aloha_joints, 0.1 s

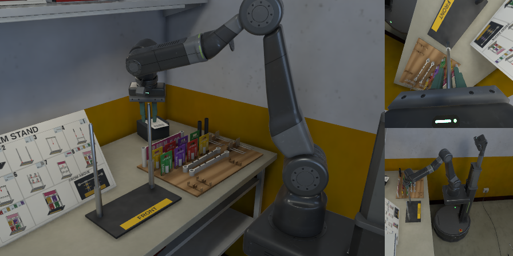R joints -22 27 79 -12 71 78, 563 90 280, 12 -15 -98, 79 61 0, 24. Torso joints 467. Base. Camera -225 886 708, 56 -73 -38, -79 -61 1
[-0.385, 0.470, 1.377, -0.201, 1.242, 1.362, 0.22, 0.467, 0.000, 0.000, 0.000]

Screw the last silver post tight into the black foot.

[-0.326, 0.492, 1.294, -0.057, 1.338, 1.256, 0.22, 0.467, 0.000, 0.000, 0.000]
